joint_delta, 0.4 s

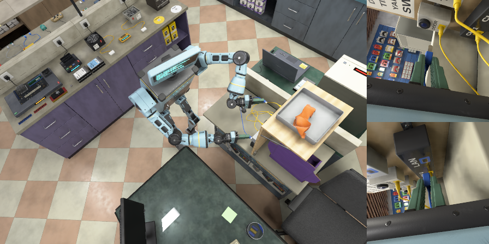R joints 71 1 -61 60 -2 1 134, 664 146 160, 65 76 -3, -3 -1 -100, 12. L joints 134 33 -142 112 22 -109 46, 585 367 289, 69 73 1, 1 1 -100, 12. Torso joints 437. Base. Camera 970 -458 1677, -42 21 -88, 67 73 -14

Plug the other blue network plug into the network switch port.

R517491492457506530502488 L500500500500500500500488 B500500500
